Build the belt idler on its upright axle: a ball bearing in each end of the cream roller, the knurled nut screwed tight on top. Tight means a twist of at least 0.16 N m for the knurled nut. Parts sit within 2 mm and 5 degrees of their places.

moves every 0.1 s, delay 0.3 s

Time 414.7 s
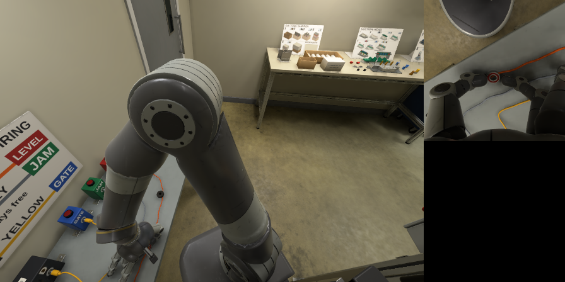C547 R439686285500600500436500423026t500474658i530625657m500524660r470624657e490533296

Rt500500499m500499500
Rt500502498i500497502m500496498r500498502
Ri500493506r500494505
Rt500504498i500493506m500494497r500493506
Ri500493506r500492506
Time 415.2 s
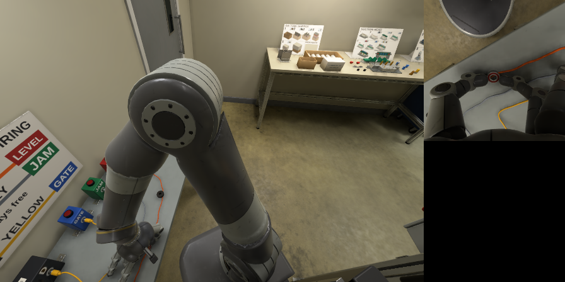C547 R439685285500600500436500423020t500475658i530625657m500519660r470624657e490533296

Rt500505498i500492506m500493497r500492506
R500497500t500506498i500492506m500492497r500492506
R500492500i500492505m500491496r500492505
R500484502500499500500t500507497i500492505r500492505
R501478507500498500500i500493504m500489495r500492505
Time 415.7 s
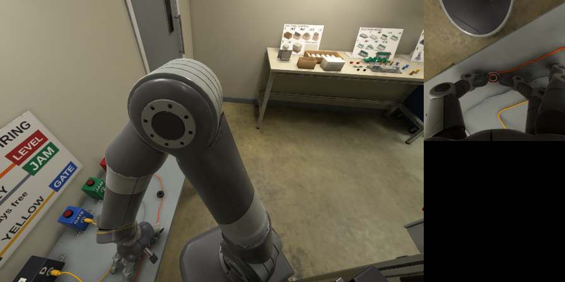C547 R439685285500600500436500423020t500475658i530614666m500519660r470614665e490533296

R500476521500497500500i500492505r500492505
R500478535500497500500i500493504r500492504
R500482546500497499500
R500486551500497499500i500497501r500495502
R500489552500498500500i500497501r500496502
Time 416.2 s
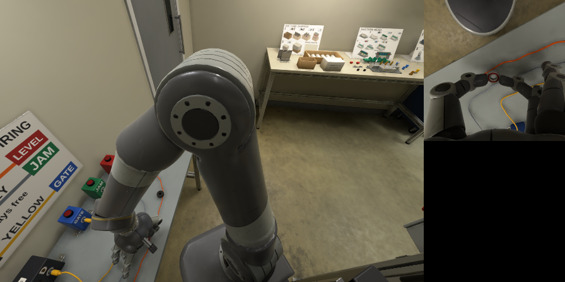C547 R439675292500600500438500421020t500476658i530602673m500519660r470602673e499529293

R500490552500498500500
R500491553501497500500i500497501
R500492553501497500500
R500492553501497499500
R500493553501497499500
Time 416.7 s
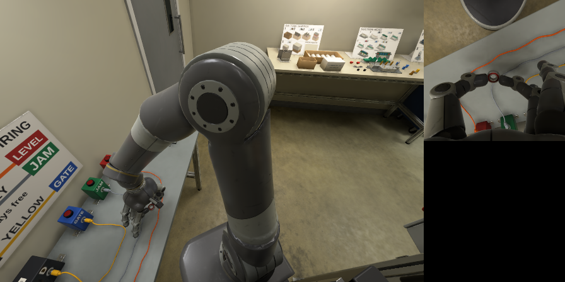C547 R439668320500600499443499418020t500476658i530597675m500519660r470595676e506529298

R499493554501497500500
R499493553500497500500
R500492553500498500500
R500493554501498500500
R500493553501497500500
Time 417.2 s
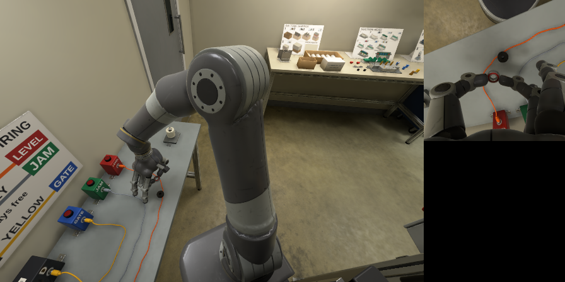C547 R439664349500600499448500415020t500476658i530595676m500519660r470594676e506533310

R500493553501497500500
R500493553501497500500
R499493552501497500500
R500493553501497500500
R500494553501497500500
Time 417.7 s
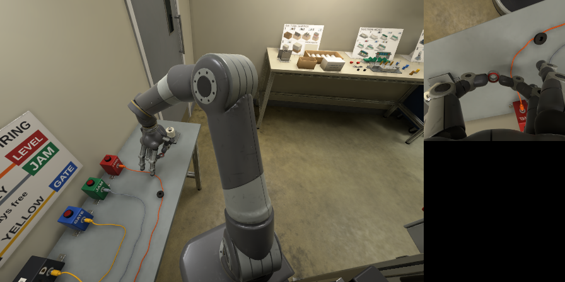C547 R439659382501600499453500412020t500476658i530595676m500519660r470594676e506543328

R500496553501498501500
R500497553501498501500
R500499551501497500500
R499502547501497500500
R499506538501497500500
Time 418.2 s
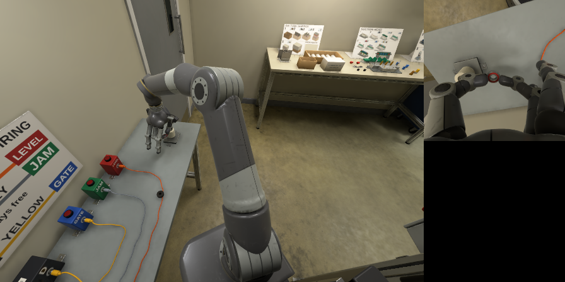C547 R439656409500600499458499409020t500476658i530595676m500519660r470594676e503553339

R500509528501498500500
R500509516501499500500
R499507506501499500500
R500503502
R500501500
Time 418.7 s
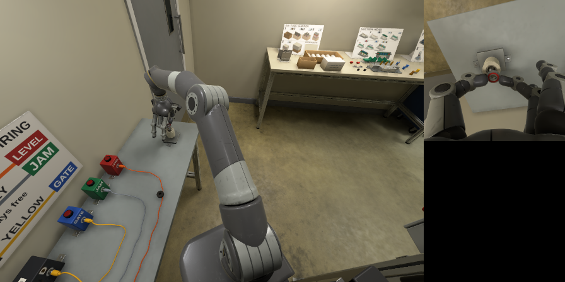C547 R439659429500600499462499407020t500476658i530595676m500519660r470594676e497570352

hold
hold
hold
R500501500
R500503500
R500505500
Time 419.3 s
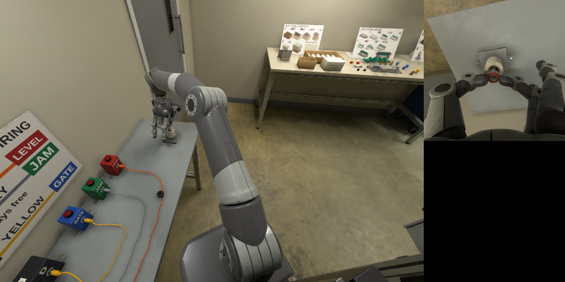C547 R439661430500600500463500407020t500476658i530595676m500519660r470594676e496572353

R500505500
R500505500
R500505500
R500505500
R500505500
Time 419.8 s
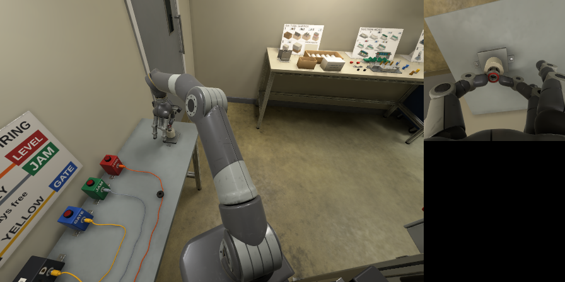C547 R439663430500600500463500407020t500476658i530595676m500519660r470594676e496573353

R500505500
R500505500
R501505500
R501505500
R500505500
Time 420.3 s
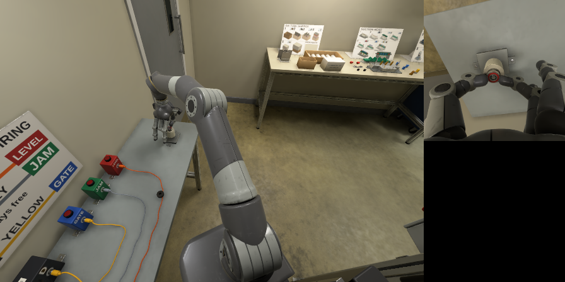C547 R439666430501600500463500407020t500476658i530595676m500519660r470594676e496574354

R500506500
R500504500
hold
hold
Rt500504498m500494497
